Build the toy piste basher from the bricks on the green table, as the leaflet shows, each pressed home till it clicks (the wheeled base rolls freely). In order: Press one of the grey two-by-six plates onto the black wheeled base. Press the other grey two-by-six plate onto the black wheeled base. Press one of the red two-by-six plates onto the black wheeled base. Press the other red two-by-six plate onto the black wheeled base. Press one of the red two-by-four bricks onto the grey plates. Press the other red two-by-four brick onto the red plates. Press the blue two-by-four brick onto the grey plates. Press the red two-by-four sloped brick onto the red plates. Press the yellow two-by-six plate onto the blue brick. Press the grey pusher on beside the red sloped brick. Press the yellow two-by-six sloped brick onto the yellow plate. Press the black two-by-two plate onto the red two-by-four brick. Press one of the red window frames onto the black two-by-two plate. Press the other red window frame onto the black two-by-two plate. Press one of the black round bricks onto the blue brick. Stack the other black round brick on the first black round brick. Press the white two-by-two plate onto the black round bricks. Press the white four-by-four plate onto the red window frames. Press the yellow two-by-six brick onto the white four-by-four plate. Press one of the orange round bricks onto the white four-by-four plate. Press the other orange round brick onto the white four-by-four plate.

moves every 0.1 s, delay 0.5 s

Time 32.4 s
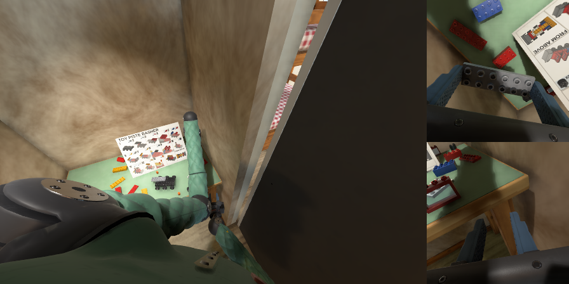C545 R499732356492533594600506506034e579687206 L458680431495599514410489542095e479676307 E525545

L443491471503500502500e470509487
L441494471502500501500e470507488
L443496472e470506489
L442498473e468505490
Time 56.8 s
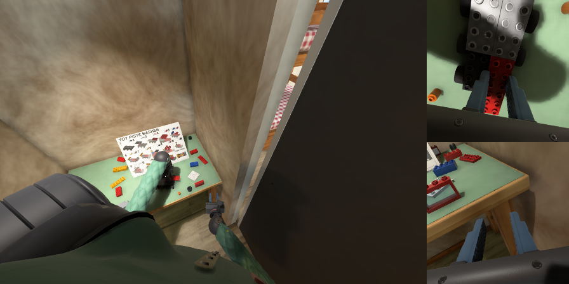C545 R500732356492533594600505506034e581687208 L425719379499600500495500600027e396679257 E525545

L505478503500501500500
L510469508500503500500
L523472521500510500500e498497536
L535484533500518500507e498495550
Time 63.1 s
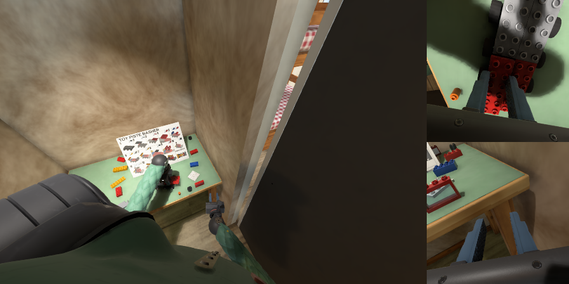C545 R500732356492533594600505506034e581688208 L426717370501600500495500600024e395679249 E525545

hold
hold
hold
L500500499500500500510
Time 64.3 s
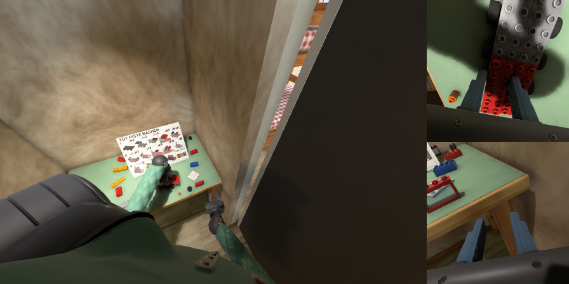C545 R500732357492533594600505506034e580688208 L425719371501600500495500600032e394678250 E525545

L500498499500500500481
hold
hold
hold
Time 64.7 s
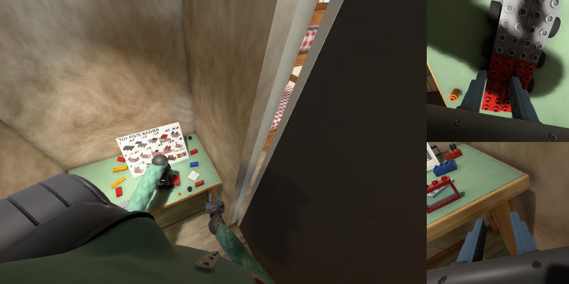C545 R500732356492533594600505506034e581687208 L425717370500600500495500600032e394678250 E525545

L501499499
L501504499
L501509499
L500512498
L500515498
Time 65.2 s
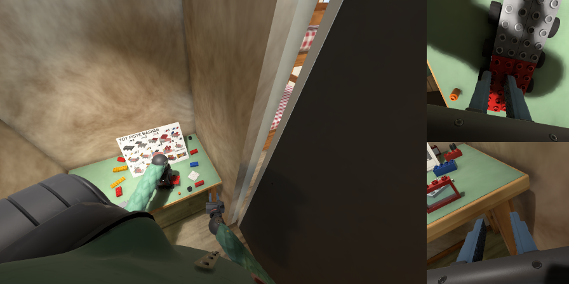C545 R500732356492533594600505506034e581688208 L425717371500600500495500600013e394678250 E525545

L500514499
hold
L500508498
L500502498
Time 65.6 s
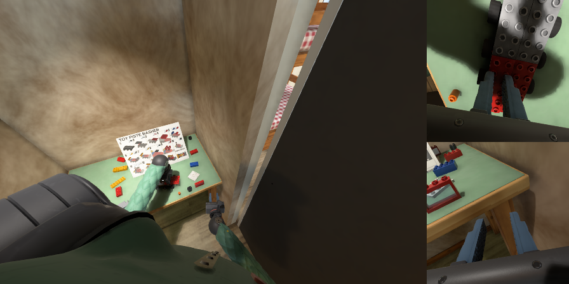C545 R500732357492533594600505506034e580688208 L425718371500600500495500600013e395678250 E525545

L500500498
hold
R501497498501500500500
R501498498
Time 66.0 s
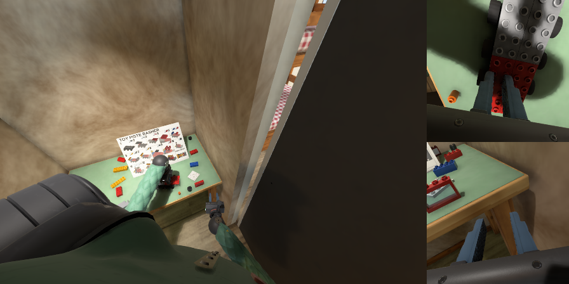C545 R500732358492533594600505506034e580688209 L425719372500600500495500600013e394679252 E525545

hold
hold
hold
L501496498
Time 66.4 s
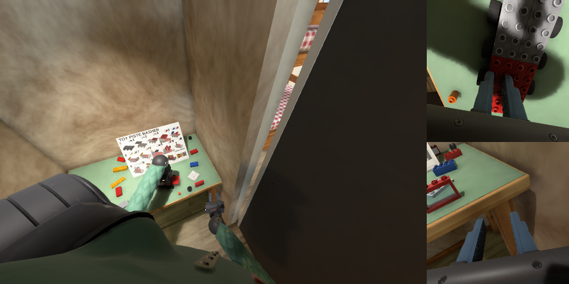C545 R500732357492533594600505506034e581688208 L425718371500600500495500600013e395679249 E525545

L499491498
L493479498500499500500e492497504
L483470497500498500500
L466473494500495500500
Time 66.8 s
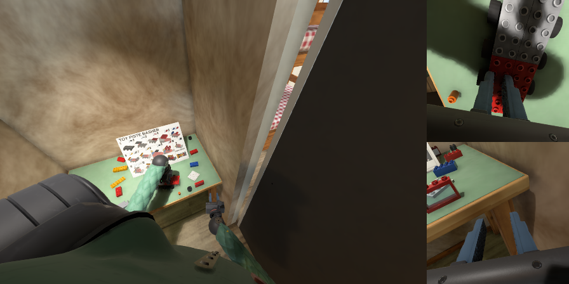C545 R500732357492533594600505506034e580688208 L425719371500600500495500600013e395679250 E525545

L450484491500491500540
L443494489500490500540
L439499489500490500540e484490485
L439501490500490501540e484490486
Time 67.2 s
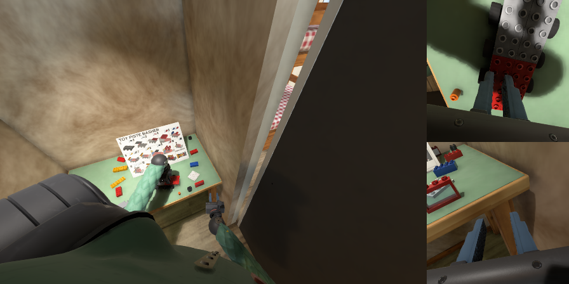C545 R500732356492533594600505506034e580688207 L423713370500600500494500600013e392677250 E525545

L440502490500490501525e486491488
L440502489500491501500
L440503489500491500500
L439504489500490500500
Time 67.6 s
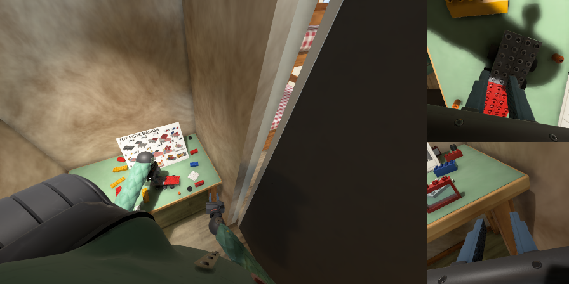C545 R500732356492533594600505506034e581688208 L403708367501600500482500598047e387674243 E525545

L442505489500490501500e489493496
L444508490500490501500e489493498
L450511491500491501500e492495500
L461516493500493501500e496498502
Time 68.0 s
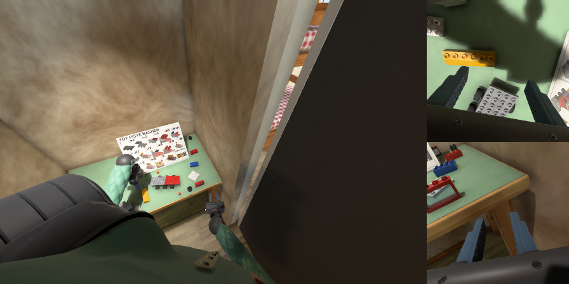C545 R500732357492533594600505506034e581688208 L377709363500600500469500595080e382671238 E525545

L475517495501495501500e498500502
L488511497e500500502
hold
hold
